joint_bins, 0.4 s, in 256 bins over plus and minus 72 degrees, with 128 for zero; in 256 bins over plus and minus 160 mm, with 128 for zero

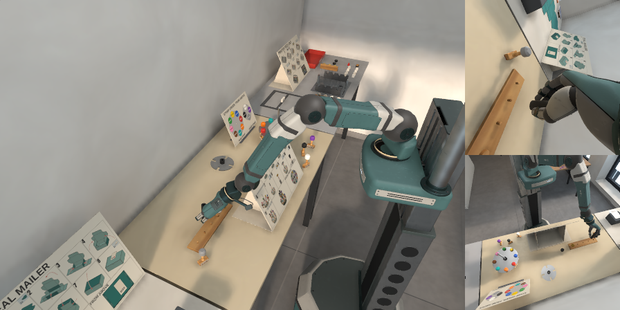R joints -22 69 82 -19 -47, 703 245 111, 47 -29 -84, 53 85 1, 14, tips 15 32 124, 24 60 125, 6 62 125. Torso joints 796. Base. Camera 366 1128 1139, 20 -77 -61, -97 -26 1

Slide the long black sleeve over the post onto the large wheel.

135 99 153 132 128 0 129 131 127 128 127 128 128 126 127 128 128 128 128
